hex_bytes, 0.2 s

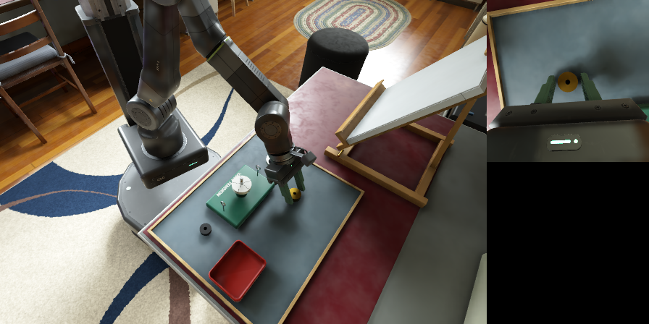R 147 642 393, 34 89 -30, -67 0 -74, 46. Camera 670, 1 79 61, 100 -1 0

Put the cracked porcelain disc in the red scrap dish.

85E83D6B37E57FD832625
